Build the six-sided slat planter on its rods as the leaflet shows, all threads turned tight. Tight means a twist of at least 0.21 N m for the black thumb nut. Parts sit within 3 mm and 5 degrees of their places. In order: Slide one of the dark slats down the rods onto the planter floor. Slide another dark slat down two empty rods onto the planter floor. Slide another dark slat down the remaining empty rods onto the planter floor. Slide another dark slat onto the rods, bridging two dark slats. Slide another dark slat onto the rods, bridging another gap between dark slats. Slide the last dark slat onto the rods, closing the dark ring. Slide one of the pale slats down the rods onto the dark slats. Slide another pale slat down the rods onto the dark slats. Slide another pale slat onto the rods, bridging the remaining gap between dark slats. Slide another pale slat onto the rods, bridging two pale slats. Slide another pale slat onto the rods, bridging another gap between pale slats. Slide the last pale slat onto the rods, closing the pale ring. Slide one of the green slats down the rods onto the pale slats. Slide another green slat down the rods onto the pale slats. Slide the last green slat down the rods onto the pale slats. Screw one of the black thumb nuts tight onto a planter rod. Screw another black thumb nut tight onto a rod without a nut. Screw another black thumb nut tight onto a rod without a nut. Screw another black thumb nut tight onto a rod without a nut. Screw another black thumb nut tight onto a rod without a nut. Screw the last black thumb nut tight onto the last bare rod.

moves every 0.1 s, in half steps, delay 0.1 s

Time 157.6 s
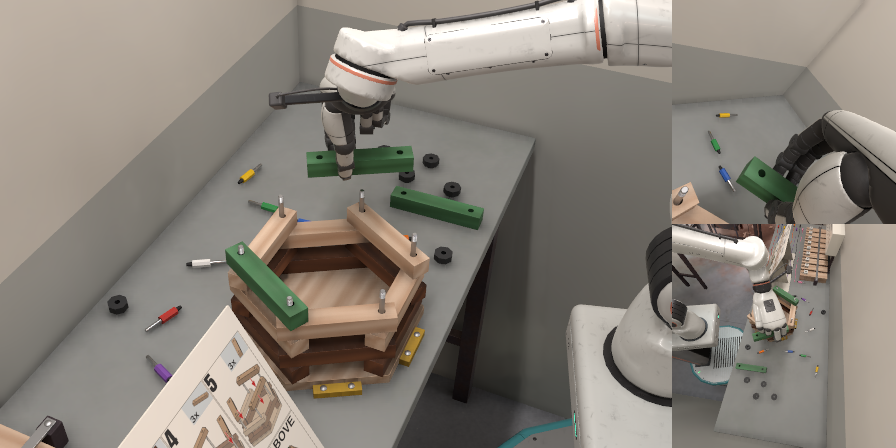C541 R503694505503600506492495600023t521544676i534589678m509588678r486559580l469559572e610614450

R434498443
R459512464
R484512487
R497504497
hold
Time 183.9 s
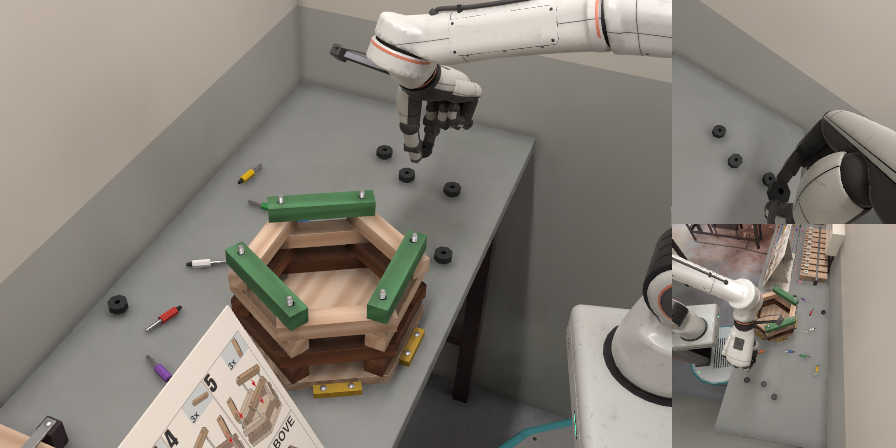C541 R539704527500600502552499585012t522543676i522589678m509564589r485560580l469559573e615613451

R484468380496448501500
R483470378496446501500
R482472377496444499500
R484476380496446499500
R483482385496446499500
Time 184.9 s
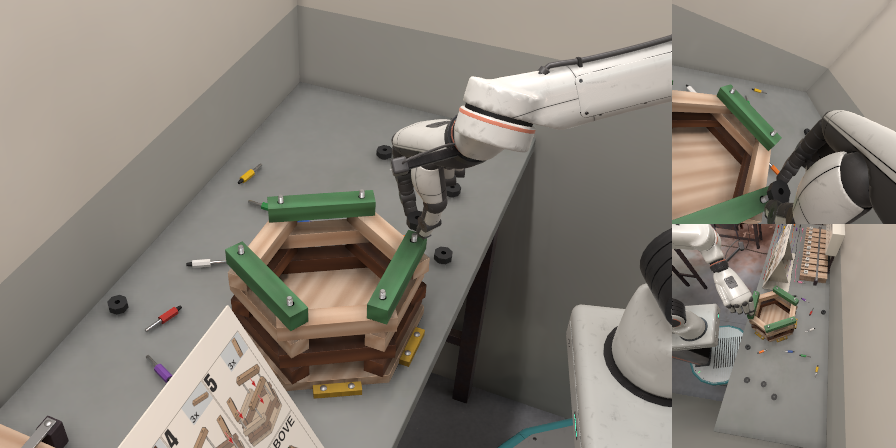C541 R531695471500600502466498594012t522543676i522589678m509564589r485560580l469559573e649616450

R498500501
hold
hold
R498502501501500502500
R498504501503500501500
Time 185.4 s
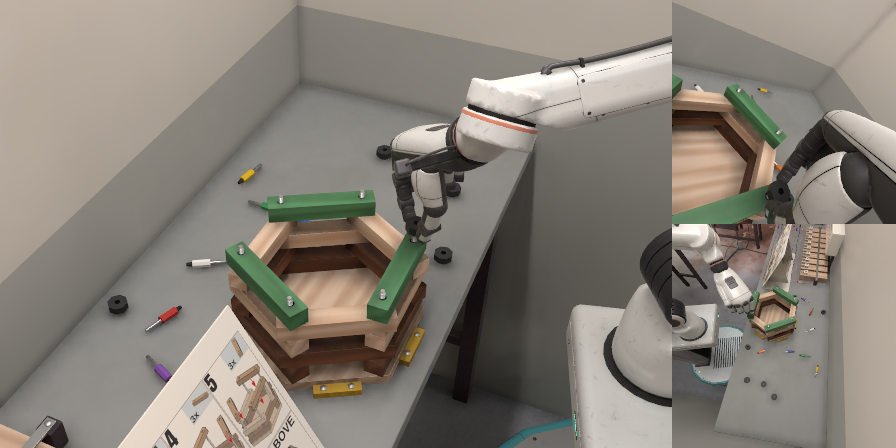C541 R531696470499600500465500594012t522543676i522589678m509564589r485560580l469559573e649617450

R498506501
R500508500
R500510500
R500510500
R501508502
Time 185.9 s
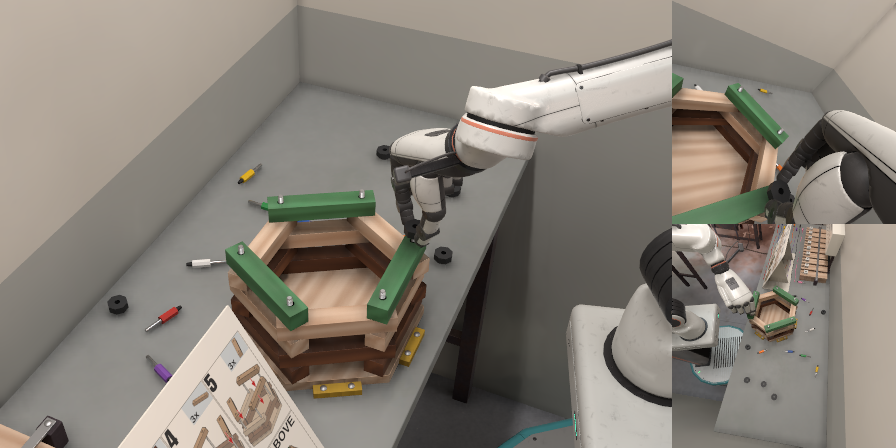C541 R530698470499600501464498593011t521544676i522589678m509564589r485560580l469559573e648616450

R501506502
hold
hold
Rt501511497i502488496r500501499
R499500503503500501500t500504499i501496499
R498498505504500501500t500499500i500501500r500499500
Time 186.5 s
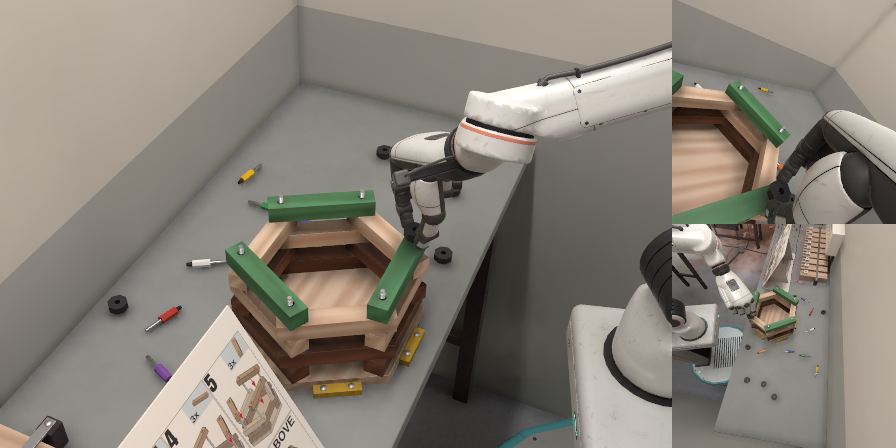C541 R530699470499600501465498594012t521544676i522589678m509564589r485560580l469559573e648616450

R495494508504500501500t500499500r500499500
R478496510504500501500t500499500i499503500
R462498514t501500499
R461498527t502502499i500504500
R473498542t502505499
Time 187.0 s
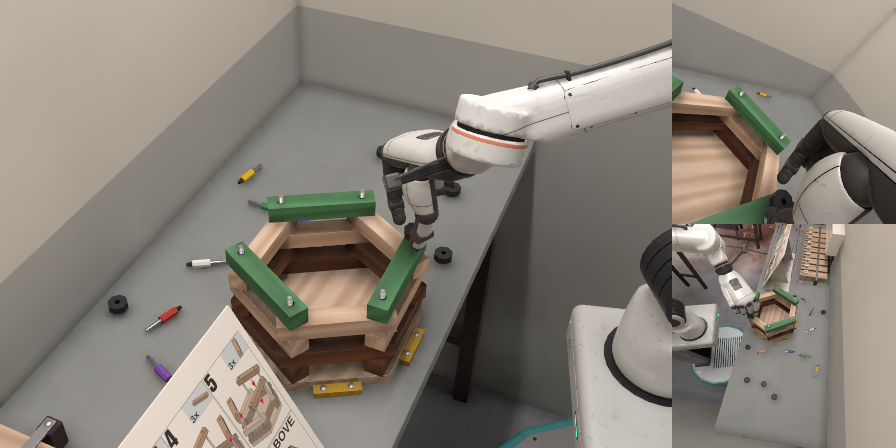C541 R526698472499600505464495593022t520534677i521591678m509564589r486559580l469559573e644615449

R497498550t500507498i500502500
R522498547t497508498
R543500529t494506499
R553502504t492500500l499500500
R546502479t493496501
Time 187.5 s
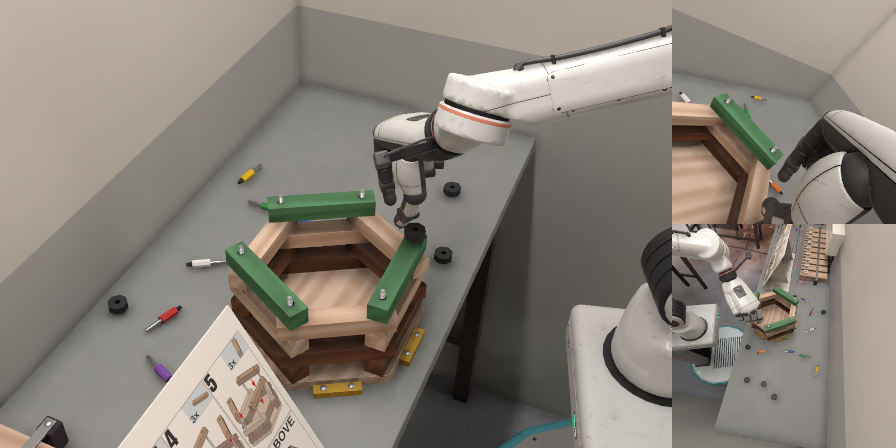C541 R526698482499600504465496594013t526545674i521594678m509564589r486559580l469559573e645615447

R528502460t494491502
R504502454t497489502
R482502458t501488503
R463500473t504491502l501500500
R455502493t507496501
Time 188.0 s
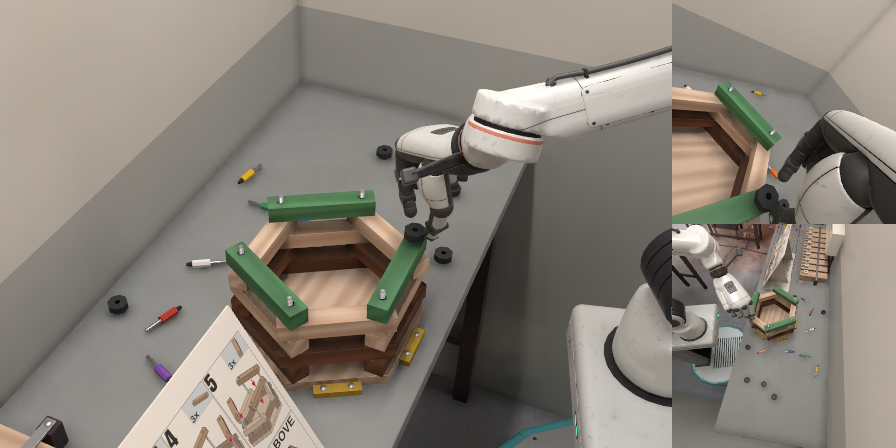C541 R532698474498600505465494593020t514538675i521594678m509564589r486559580l468559572e650617450

R459500517t508500500
R467500533t507504500
R489500547t504508499
R513498548t501510499
R538498535t497510498
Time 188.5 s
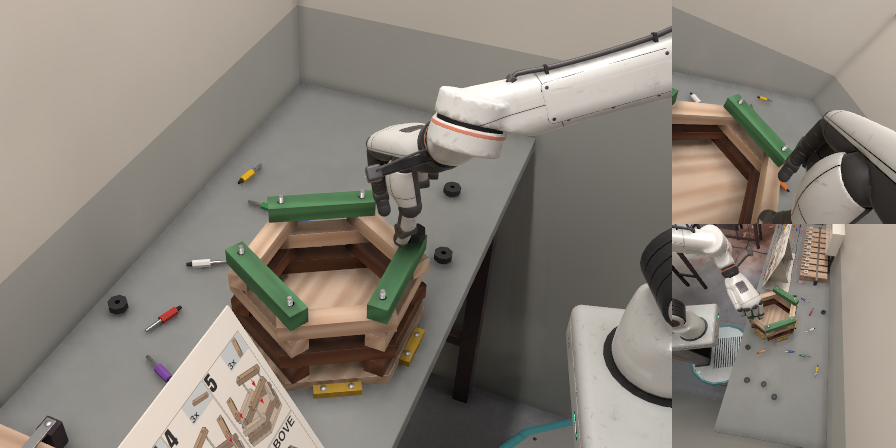C541 R523699478499600504465496593027t527531677i521594678m509564589r486559580l468559572e641614448

R552500515t492507499
R551502488t489499500
R538502465t490493501
R513502453t493489502
R487504454t498487503
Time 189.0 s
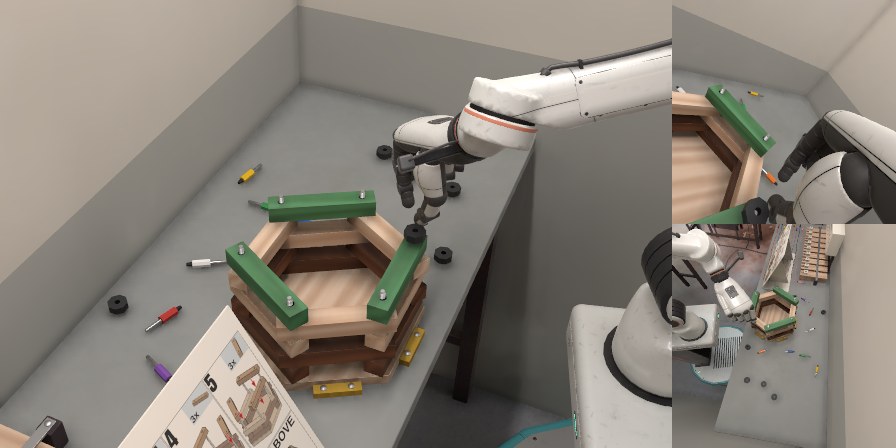C541 R533698479498600505465495594009t520549673i521594678m509564589r486559580l468559572e651617448

R467502467t502488503
R457502486t506493502
R455500510t508498501
R464500530t507503500
R484500544t506507499
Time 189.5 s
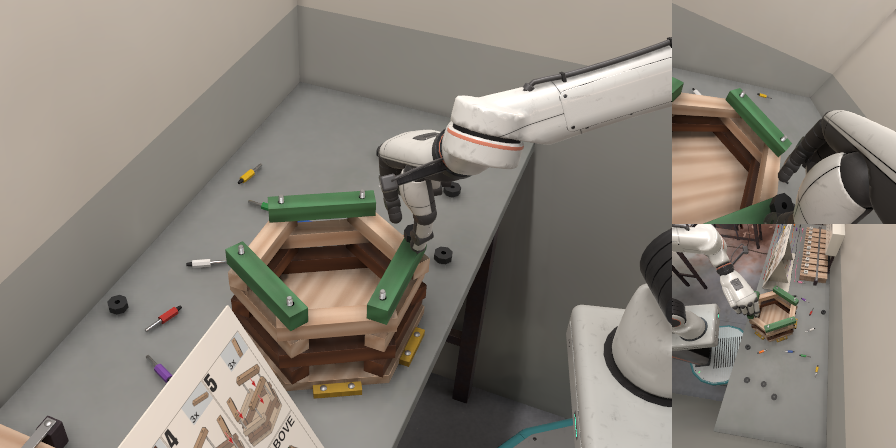C541 R526699473499600505464495593029t518529677i521594678m509564589r486559580l468559572e643615449

R505498549t502510499
R530498540t498512498
R549500523t493511498
R554500497
R545502473t488496501
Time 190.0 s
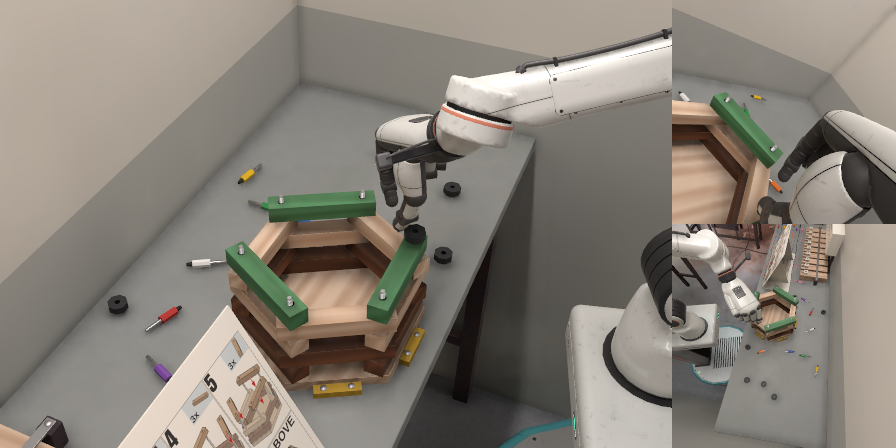C541 R526699482498600504465495594016t532542675i521594678m509564589r486559580l468559572e646616447

R520502456t492491502
R495502451t496488502
R472504464t500488502
R458502479t506491502
R454502502t508497501
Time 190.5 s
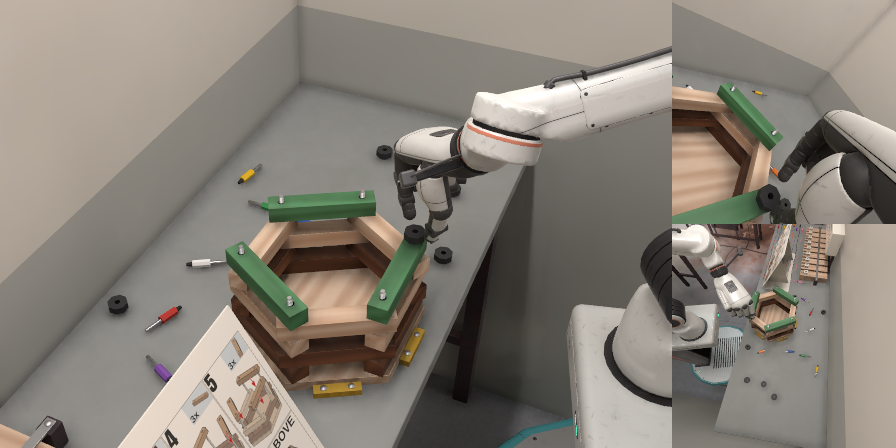C541 R531699473498600505465494593021t512537675i521594678m509564589r486559580l468559572e649616450

R457500518t509502501
R469498509t508507500
R485498493t505511499
R515498477t501506499i500501500m500500503r500499502l500500502
R537500474t499503500m500498507l501496504
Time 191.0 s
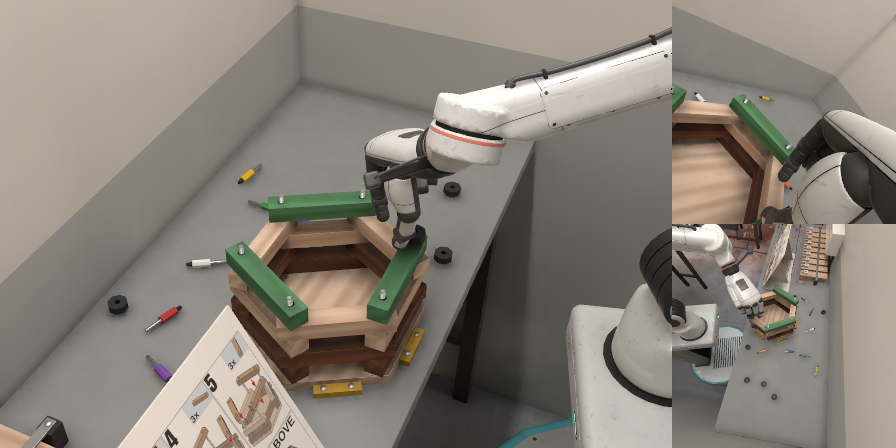C541 R522699473499600505465495593022t523536677i521594678m509564589r486559580l468559572e639614449

R538500486496500499500t498500500m500496508r501498508l500498504
R523502500490496497500m500500507r500499506l502498507
R517500506490480497500m500501506
R515500507495464498500t499500500m500501506r499500503l501500504
R510498505499456498500m500500503r500500503l500500502
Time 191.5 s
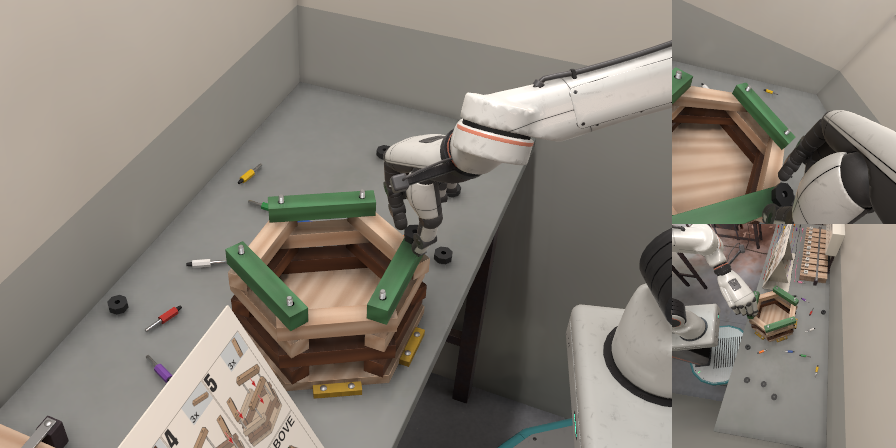C541 R529699470500600500459500591020t522538676i522596678m509562599r486557587l470556580e649616449

R503498503500458500500m500500503r500500503l500500503
R501498502501474502500m499500503r500500503
R501498502501490502500r500500503
Rr500500503l501499501
Rm500500501
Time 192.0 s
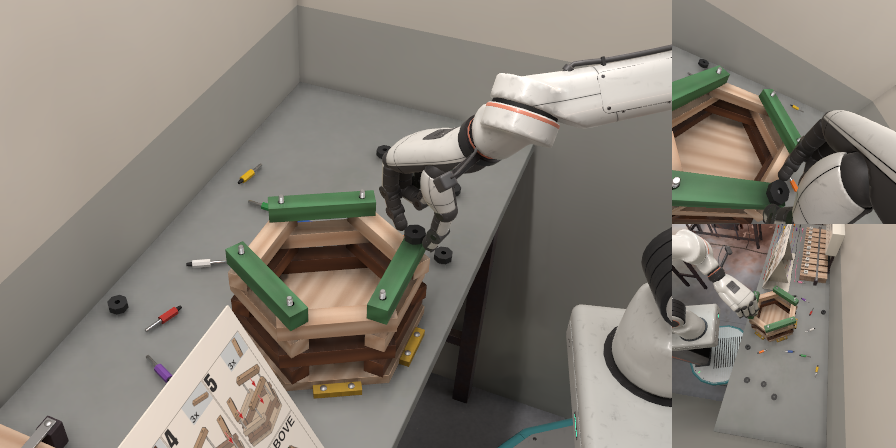C541 R531699470500600500434500576019t521538676i522596678m509562604r486557592l469556584e658620447

hold
hold
R501500502
R499502503
hold
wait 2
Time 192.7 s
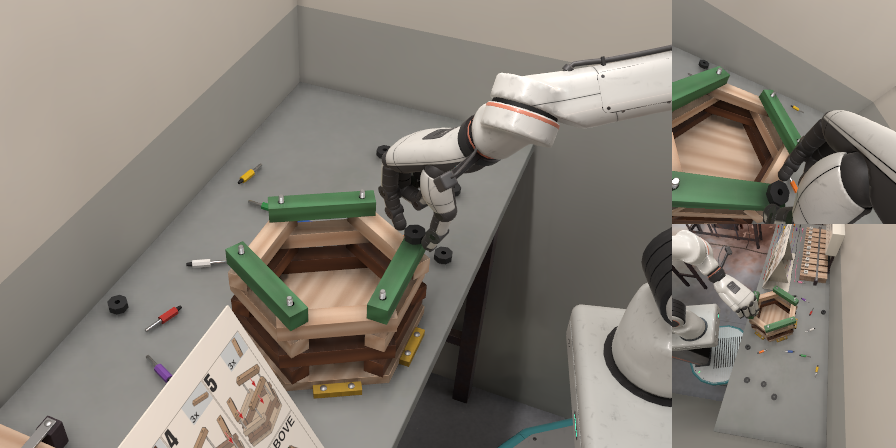C541 R530699470500600500434500576019t521538676i522596678m509561605r486557594l470555585e657619447

R502500499500504500500t500504500i500495500
R504500499498508501500
R502500499500514500500t500504500i500494500
R501500502500524500500t500503501i500494500
R498500501500544500500t500503500i500499499
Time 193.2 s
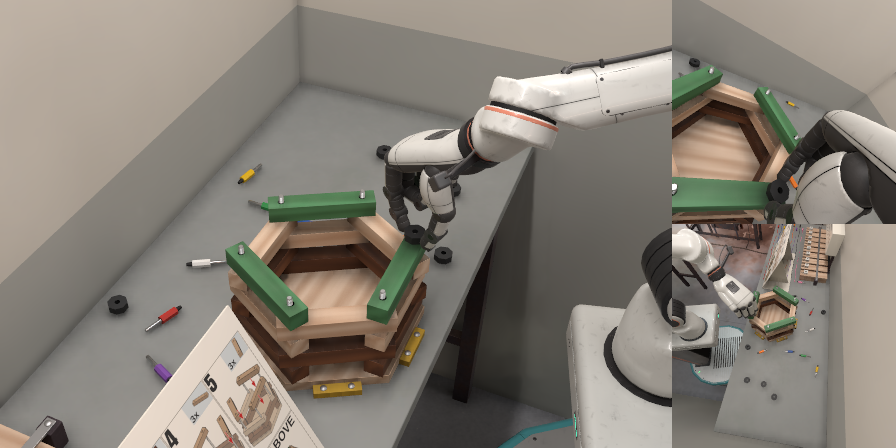C541 R531699470500600500441500581013t521542676i522592679m509561605r486557594l470555585e657619448

R500500500499562498500t500504499i500493498
R500502500499568498500t502515495i502482494m500500497r500500497l500501497
R500500500499570498500t504526491i504471490m500499495r500500496l501500496
R500500500501572497500t506531490i505469489r500500496l501501496
R497500499501572497500t507530490m500500495r500500496l501501496
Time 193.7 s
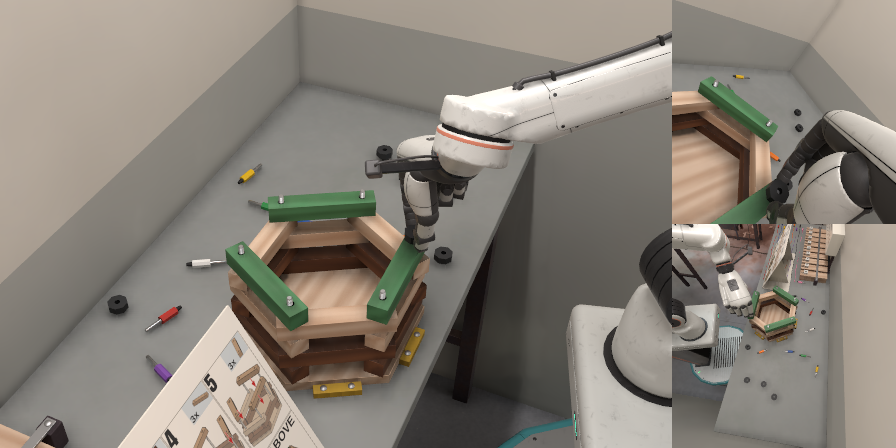C541 R531699470499600500495500600011t518543676i522589678m509561602r486557591l470556582e641614449

R499500498499572498500m500500495r500500496
R500500500499570496500t509530490r500501496l500501497
R500500500499570496500m500500496r500501496l500501497
R500500500497572499500t510530490m500500496r500501496l500501497
R500500500497570499500
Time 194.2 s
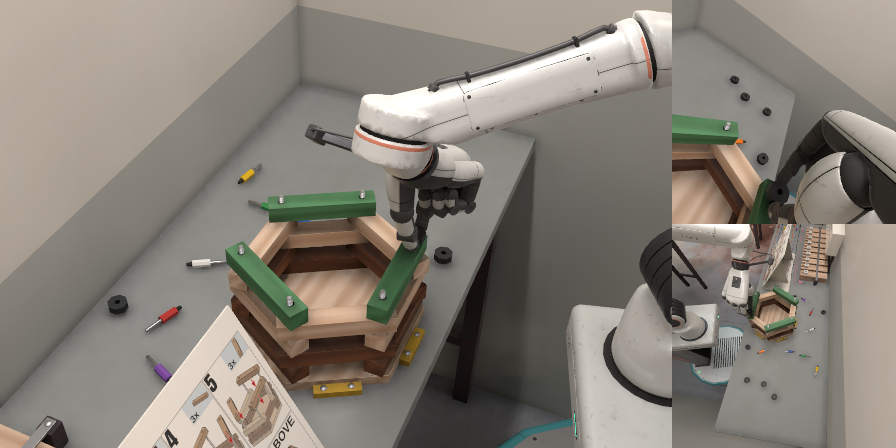C541 R531699470499600501558500581010t516544676i522588678m509562595r486558585l470558576e618613447

R500500500497572499500t512530490m500500496r499501496l500501497
R500500500499574498500
R499500498497574499500i505472490m500501497r499502498l500501498
R499500498498572501500
R500500500498572501500t513530490m500502498r500502499
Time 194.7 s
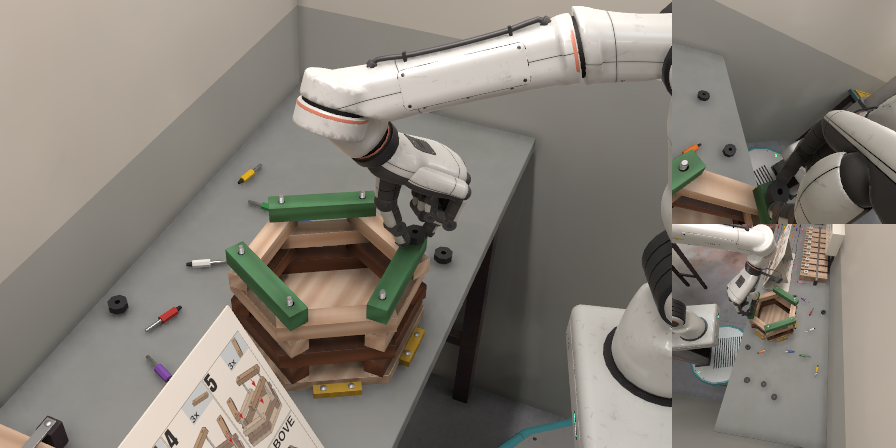C541 R531699470500600501596500528009t515544676i523588678m509562590r486559580l469559573e602615448

R500498500498572501500
R502500499500492500500t517530490
hold
R502498499
hold
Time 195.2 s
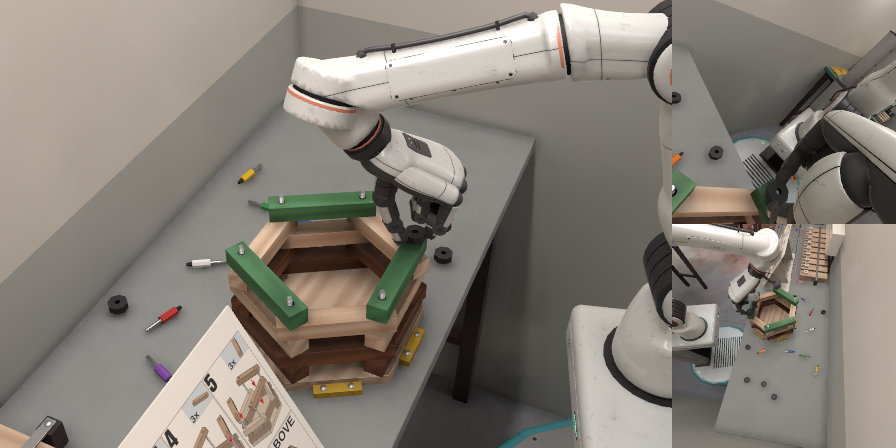C541 R531699470500600502599500513011t519544676i523587678m509564589r486561580l469559572e599616450

hold
R499498504498518501500
R499498504496538501500
R499498504498546501500
R501498504498546501500t516531489
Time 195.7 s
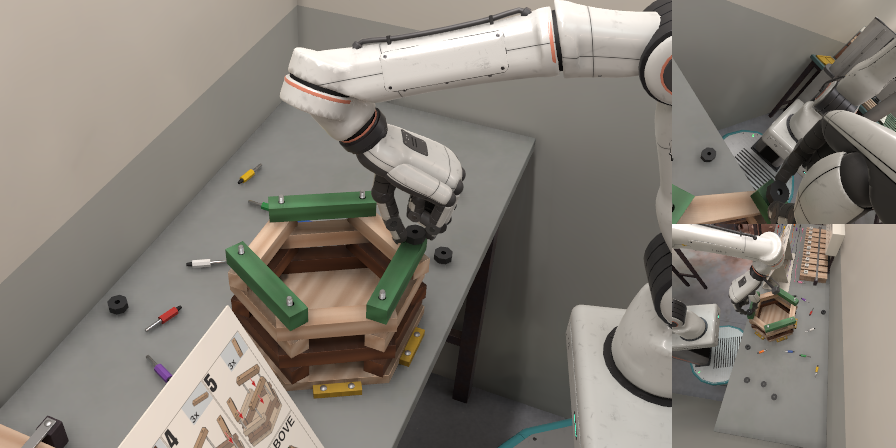C541 R531699470500600500600500496010t516544676i524588678m509564589r486561580l469559572e598617451

R502498499500496500500
Rt519530489
hold
hold
hold
Rt514526491i502476491
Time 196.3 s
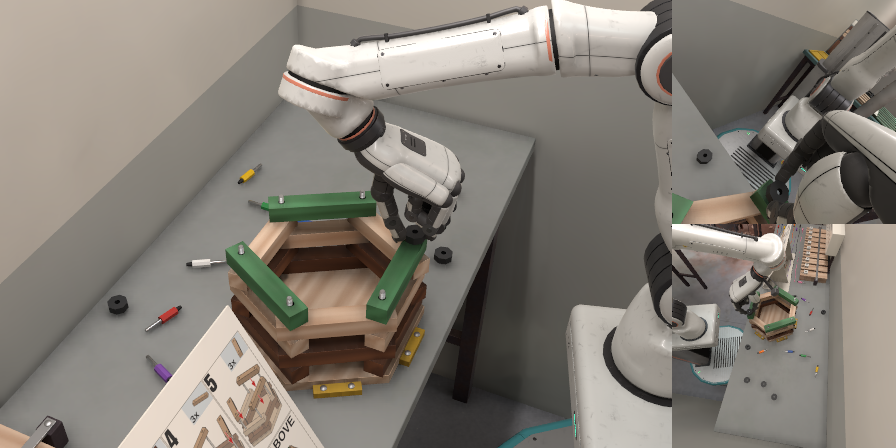C541 R531699470501600501600499495011t519544676i524588678m509564589r486561580l469559572e597617451

R501496504t506511497i500490497
Rt500499500i500501500
hold
Rt501499500i500501500
R502498499t501498500i500501500
Rt501497500i500503500
Rt501497500
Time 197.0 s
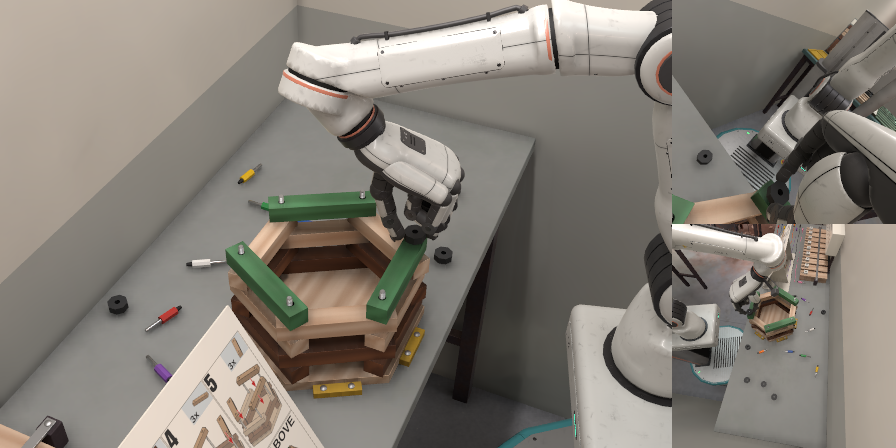C541 R531699470500600501600500494015t518541676i523591678m509564589r486561580l469559572e597617451

Rt500499500i500503500m500500501r500500501l500500501
R504498499t501500500i499501499m500499507r500498506l500500504
Rt502500501i499501500m500497510r500498505l500499505
Rm500497511r500496506l501498505
Ri499500500m500497506r500499507l502496506
